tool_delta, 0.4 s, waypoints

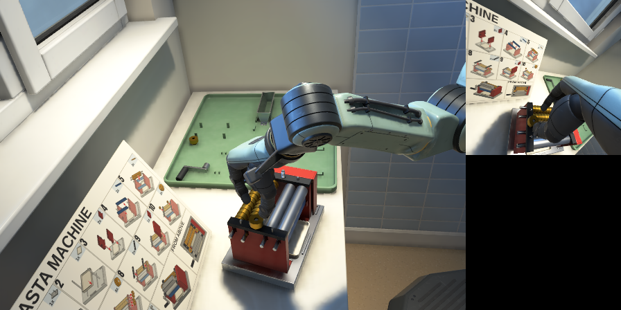R -18 528 569, 0 100 0, -60 0 80, 18, tips 20 30 149, 20 82 150, 8 52 89, -14 48 79. Base. Camera 720, -7 59 81, 99 11 0

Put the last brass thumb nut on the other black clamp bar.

R500500490500500500499t500500500i500500500m500499500r500500499
